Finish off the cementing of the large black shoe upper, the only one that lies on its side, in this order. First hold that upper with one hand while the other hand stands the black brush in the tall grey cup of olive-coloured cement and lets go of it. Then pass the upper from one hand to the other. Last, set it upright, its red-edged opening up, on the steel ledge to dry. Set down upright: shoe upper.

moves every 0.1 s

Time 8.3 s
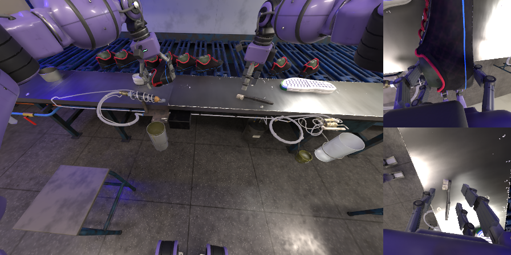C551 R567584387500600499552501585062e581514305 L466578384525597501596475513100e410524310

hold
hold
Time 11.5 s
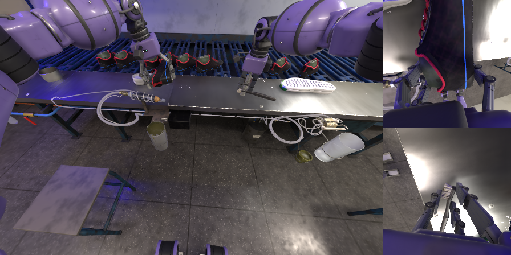C551 R566594387499600501546499589029e586516303 L466578384525597502596475513100e409524310

R466471485506500513500e526478480
R460478483507499515500e526485481
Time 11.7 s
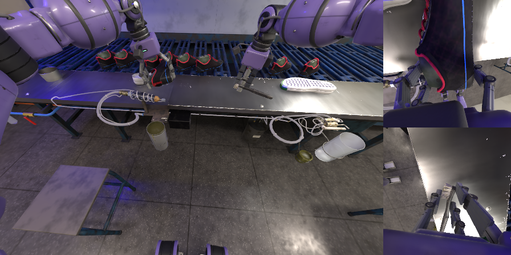C551 R557585383488599508546499589029e591510299 L466577384525597502596475513100e409524310

R457481482508499517500
R457484481508500517500
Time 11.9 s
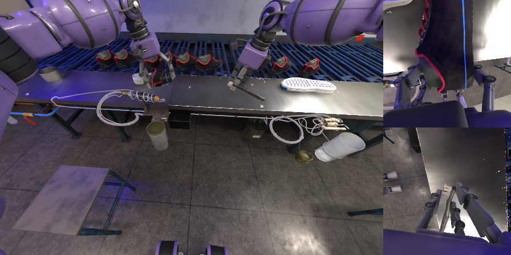C551 R550582380479597512546498589029e597508295 L466577384525597502596475513100e409524310

R457485481508500517500
R456485482508500517500
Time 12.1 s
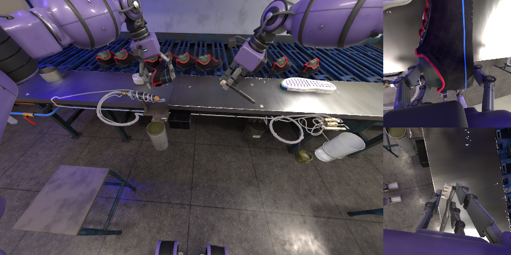C551 R538577375465591520546498589029e602507291 L466577384525597502596475513100e409524310

R456487482508500517500
R457489481508500517500e514502488
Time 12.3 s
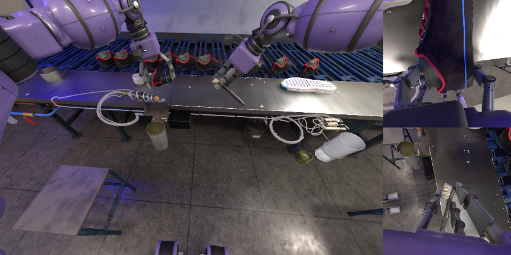C551 R531575372457587525546498589029e606508288 L466577384525597502596475513100e409524310

R457490481508499518500e511504491
R457490481508499517500
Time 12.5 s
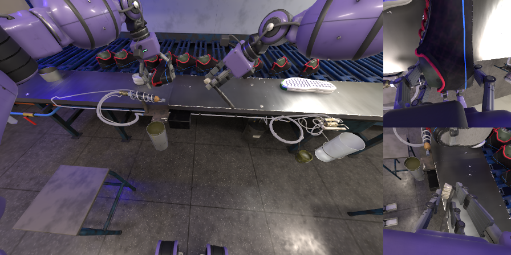C550 R519572367443577531546499589029e608508286 L466577384525597502596475513100e409524310

R457493482508500517500
R457495482508500517500
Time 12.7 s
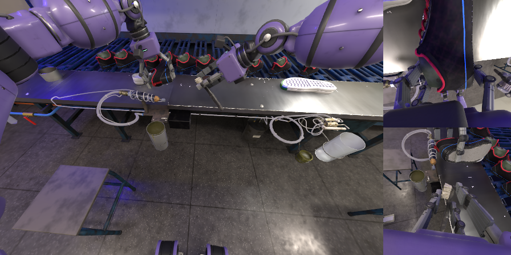C551 R510570363435567535546499589029e610509285 L466577384525597502596475513100e409524310

R457497481508500517500
R458498482508500516500e487490509
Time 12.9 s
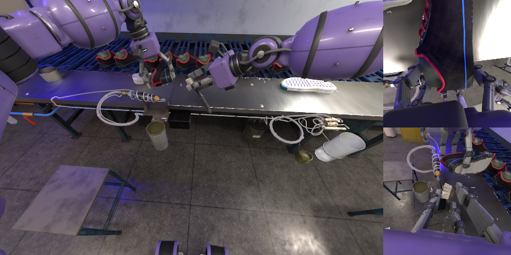C551 R500569359427556539547499588029e609510286 L466577384525597502596475513100e409524310

R463499483507499514500e475469513
R470499485505499511500e466464514
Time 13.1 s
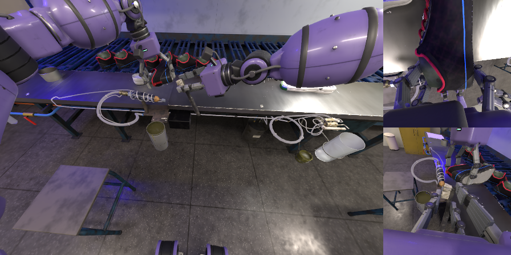C551 R492569356421545541546499589029e604504288 L466577384525597502596475513100e409524310

R475500488504500509500e469474513
R472502488506500510500e473491516
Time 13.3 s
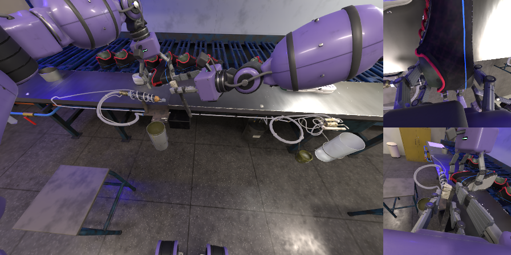C550 R486569353418538543546500589029e597498291 L466577384525597502596475513100e409524310

R465503484507500514500e478515521
R460503482508500516500e479529524
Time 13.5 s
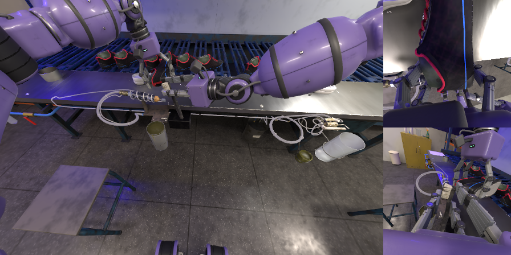C550 R481569351415530544546499589029e591500296 L466577384525597502596475513100e409524310

R459504481508500516500e475533525
R463503483507500514500e475533522
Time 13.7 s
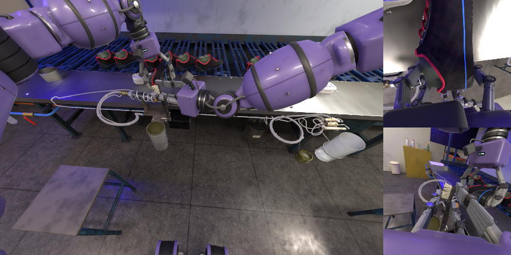C551 R471570347413517546546500589029e586507301 L466577384525597502596475513100e409524310

R470503486506500512500e477531518 Le498499498
R481501491504500508500
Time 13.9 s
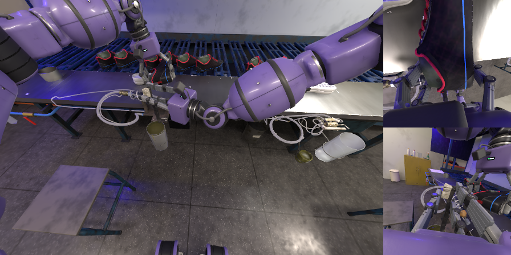C551 R462571343412504546547500589029e581515305 L466578384525597502596475513100e409524310

R492501495
hold
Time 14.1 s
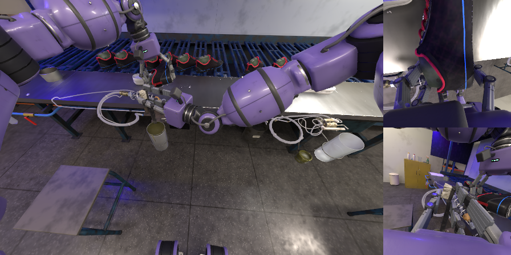C551 R460572342412501547547500588029e579517307 L466578384525597502596475513100e409524310

hold
R500501500
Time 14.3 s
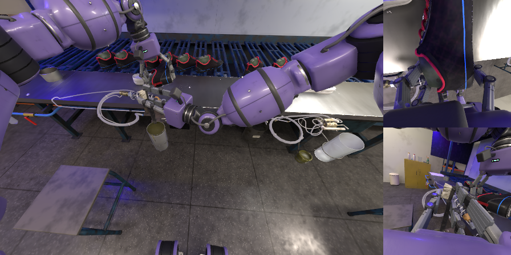C551 R460572342411501547547500589029e579517307 L466578384525597502596475513100e409524310

R500511500
R500522501501499501500
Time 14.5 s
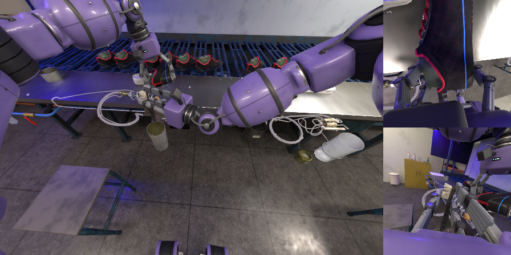C550 R460574342411501546546500589029e579519307 L466578384525597502596475513100e409524310

R500529501e495525505
R500531501e492523505 Le500497500
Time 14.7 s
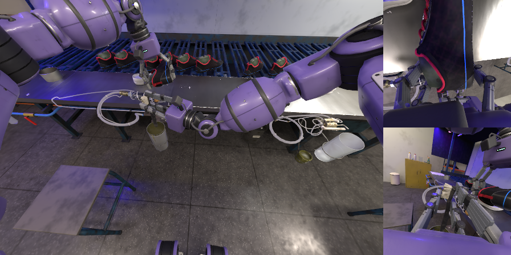C550 R460579342411499546546499589029e578524308 L466578384525597502596475513100e409525310

R500532501e492523504
R500532500e493524503
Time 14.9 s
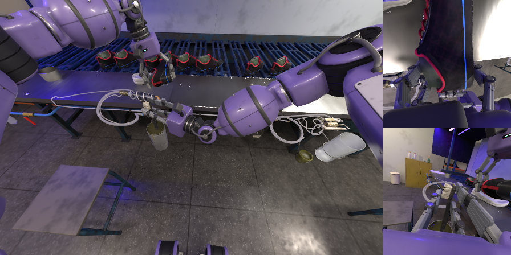C551 R460587343411499546546499589029e576529309 L466577384525597502596475513100e409524310

R501533499e493525502
R501531500e493524501
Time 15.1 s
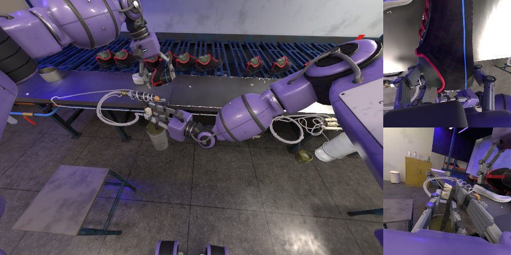C551 R460594342411499546546499589029e574535309 L466577384525597502596475513100e409524310

R500525500e493519501
R500519500
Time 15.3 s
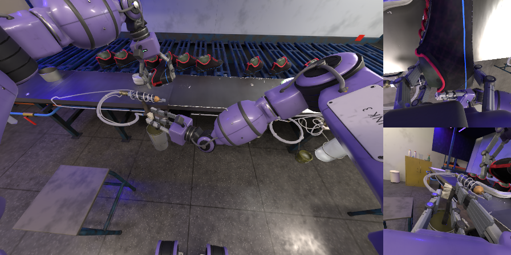C551 R460600343411499546546499589029e573539310 L466577384525597502596475513100e409524310

R500516500
R500513500500501500540
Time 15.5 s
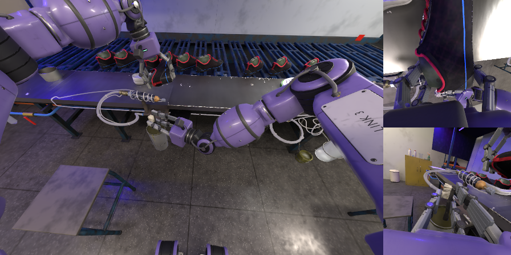C551 R460604343411499546546499589030e572542310 L466577384525597502596475513100e409524310

R501508500
hold
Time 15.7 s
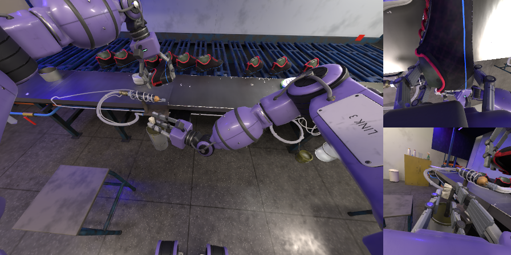C551 R460606343411499546546500589030e572544309 L466577384525597502596475513100e409524310

hold
hold
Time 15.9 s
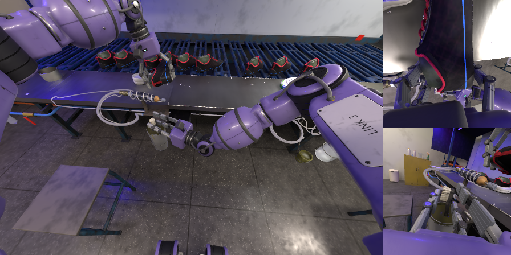C551 R460606343411499546546500589044e572544309 L466577384525597502596475513100e409524310

hold
hold
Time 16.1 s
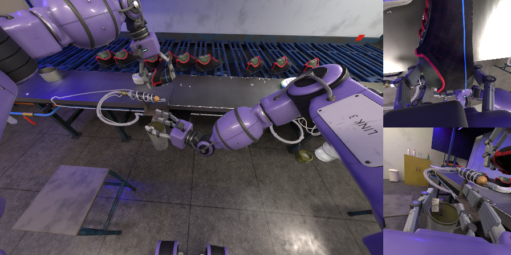C551 R460606343411499546546500589070e572544309 L466577384525597502596475513100e409524310

hold
hold
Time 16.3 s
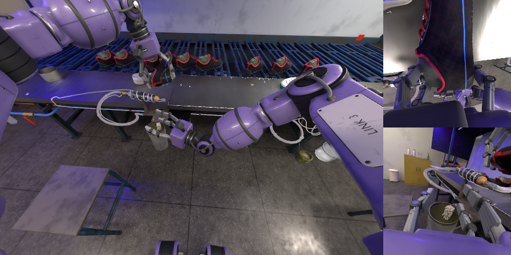C551 R460606343411499546546500589070e572544309 L466577384525597502596475513100e409524310

hold
hold
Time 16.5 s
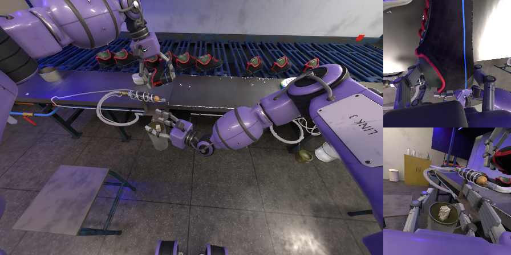C551 R460606343411499546546500589070e572544309 L466577384525597502596475513100e409524310

hold
hold
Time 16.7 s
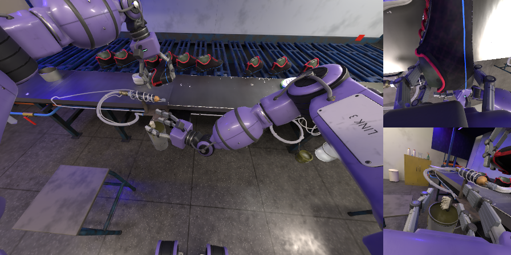C551 R460606343411499546546500589070e572544309 L466577384525597502596475513100e409524310

hold
hold
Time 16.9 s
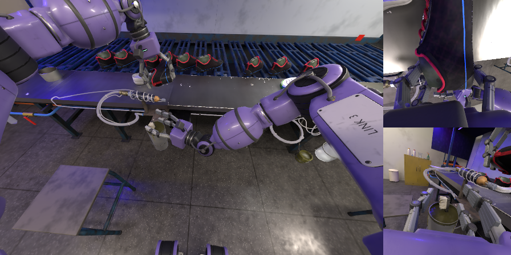C551 R460606343411499546546500589070e572544309 L466577384525597502596475513100e409524310

hold
hold
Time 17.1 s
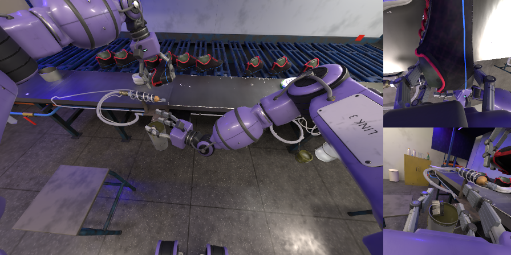C551 R460606343411499546546500589070e572544309 L466577384525597502596475513100e409524310

hold
hold
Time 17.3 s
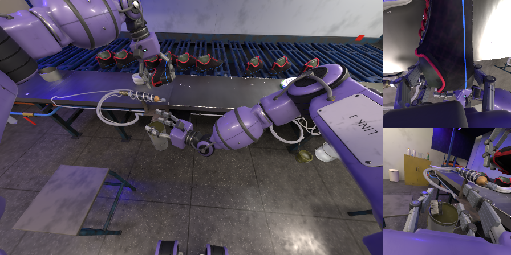C551 R460606343411499546546500589070e572544309 L466577384525597502596475513100e409524310

hold
hold
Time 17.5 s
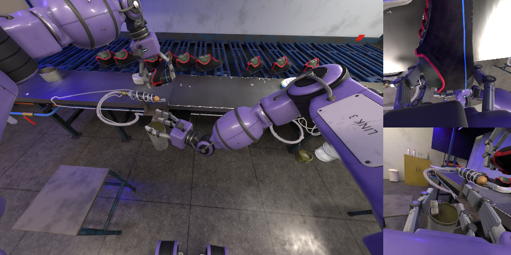C551 R460606343411499546546500589070e572544309 L466577384525597502596475513100e409524310

L506498500506504500500
R501499499 L512498500510507501500
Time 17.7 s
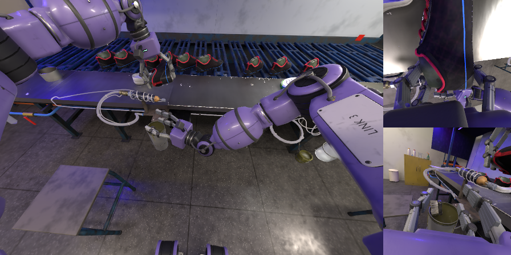C551 R460606343411499546546500589070e572544309 L467577384525597504596475510100e408524310

R508498495 L516497500513509501500
R516497491 L517497501515510501500
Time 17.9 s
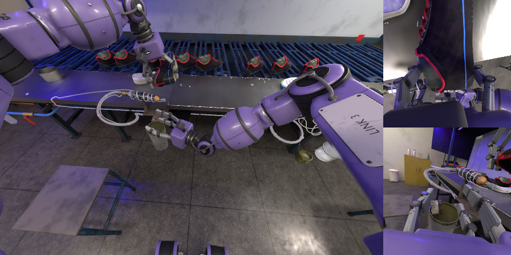C551 R462606342411499546546500589070e573544309 L471577384524596511597476501100e407523309

R523497487499500500500e519491495 L518498500515511502500e494496496
R528494485499499499500e522487493 L519498500515511502500e495496498
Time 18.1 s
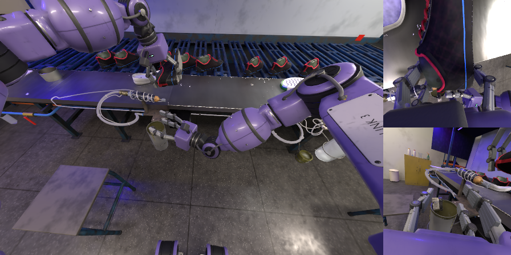C551 R467605339412500547547500588070e577542308 L475577385524595520597478490100e406523308

R533485485500499498500e536482487 L519497500515511503500e497498498
R537476487499499496500e546475480 L519498499515511504500e498499499
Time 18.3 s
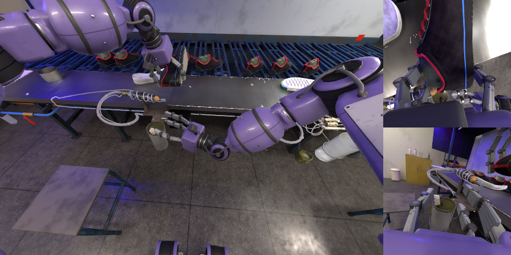C551 R472604337411501546546500589070e585538305 L478577385524593527596481482100e405523307

R536467491499499493500e546462476 L520498499516510504500
R532460495499498492500e546458470 L519497500516510504500
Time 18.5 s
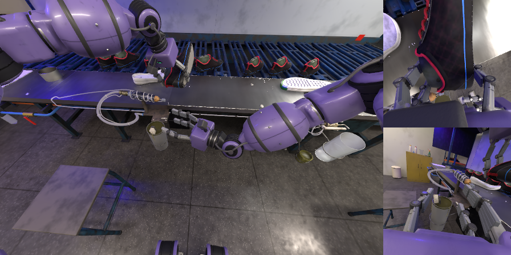C551 R480597334411505546546499589070e595530300 L482577385523591535595487472100e404522307

R530457496498498491500 L518497500515510505500
R528461497498498492500 L518498500513509505500
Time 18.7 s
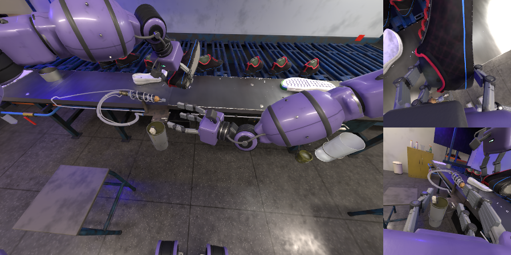C551 R489586333412513545545497589070e604521292 L487577385523586546592496461100e405523308

R517476498499498495500e525485474 L512498499508506503500
R505492500e519511484
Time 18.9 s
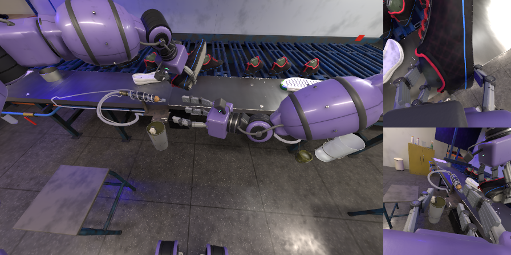C550 R493580333412518543543496590070e610516286 L491577385522584550590502457100e406523309

Re515522489 Le498501499
Re513523490
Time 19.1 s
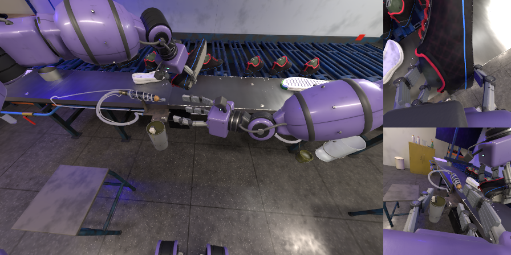C551 R493580332412518543543496590070e614520283 L491577384522584550590502456100e406523308

Re512521490
R501500499e509522491 L500499499
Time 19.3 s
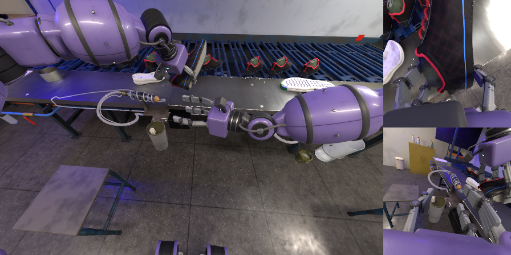C550 R493580333412518543543496590070e616526282 L490577385522584550590502457100e406523308

Re510522490
Re508521491
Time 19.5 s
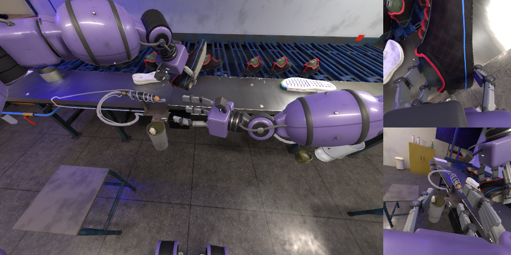C551 R493580333412518543543496590070e618530279 L491577385522584550590502457100e406523308

R501498499501500500540e507518491 L500497499502500499500
R511484498500500497540e513497483 L506497499506503502500
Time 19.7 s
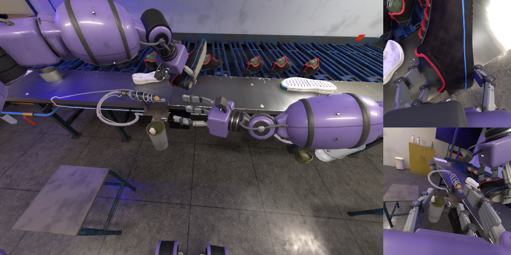C551 R494580333412518543543495590070e620534277 L491577385523583550590502457100e406523308

R524468498499499493540e518474473 L514498500512507506500
R531459499498498491540 L520498499515509507500
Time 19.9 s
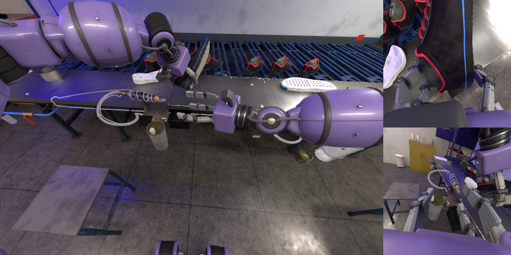C551 R499573332412523542542494590071e624529271 L493577385522580556587510452100e407523309

R532459500498497490540 L520498499515508508500
R533460502498497489540 L519498500514508509500
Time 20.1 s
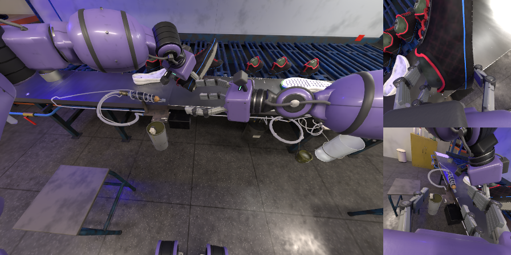C550 R506564332414530540540492591101e628525263 L498577385520575563583521449100e409524310

R534461502498498489528 L520498500514508509500
R533461503498497489500 L519498499514507509500
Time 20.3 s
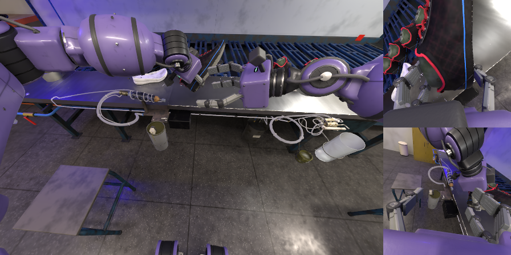C551 R514556333416539538538490592118e630520256 L502577385519569570578533446100e412525312

R534462506497496487500 L519498499514507509500
R536464511497496486500 L518498500514506509500
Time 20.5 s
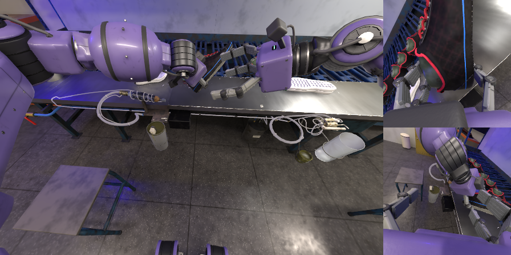C550 R521547334419547535534489593128e631516253 L506577385518563576572544446100e416526314

R536467514497496486500 L512499500509503506500
R525478510498497490500 L505498499504501502500
